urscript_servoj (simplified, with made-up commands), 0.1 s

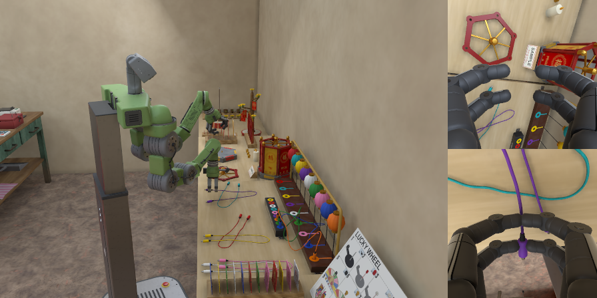R joints -40 -2 67 38 127 136 -77, 432 88 46, -4 -7 -100, -41 -91 8, 0, tips 18 -6 131, 18 5 131, -18 12 129, -18 -12 130. L joints 17 5 74 62 126 140 -75, 597 358 298, 49 16 -86, 87 -11 48, 28, tips 18 22 131, 18 -22 131, -18 -22 131, -18 22 131. Torso joints 645. Base. Camera -333 -1738 1019, 39 85 -34, 91 -42 0
right: servoj([-0.6993, -0.0302, 1.1692, 0.6571, 2.2202, 2.3728, -1.3420])
right: rq_move(255)
right: set_thumb([0.018, -0.006, 0.131])
right: set_index([0.018, 0.005, 0.131])
right: set_middle([-0.018, 0.012, 0.129])
right: set_ring([-0.018, -0.012, 0.130])
left: servoj([0.2964, 0.0788, 1.2854, 1.0804, 2.1927, 2.4440, -1.3125])
left: rq_move(198)
left: set_thumb([0.018, 0.022, 0.131])
left: set_index([0.018, -0.022, 0.131])
left: set_middle([-0.018, -0.022, 0.131])
left: set_ring([-0.018, 0.022, 0.131])
set_torso([0.645])
set_base([0.000, 0.000, 0.0000])

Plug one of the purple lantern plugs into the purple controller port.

right: servoj([-0.6951, -0.0519, 1.1063, 0.7183, 2.3387, 2.2328, -1.2460])
right: rq_move(254)
right: set_thumb([0.019, 0.018, 0.109])
right: set_index([0.018, -0.028, 0.097])
right: set_middle([-0.018, -0.020, 0.101])
right: set_ring([-0.018, 0.020, 0.101])
left: servoj([0.2968, 0.0791, 1.2848, 1.0804, 2.1935, 2.4438, -1.3122])
left: rq_move(197)
set_base([0.000, 0.000, 0.0001])
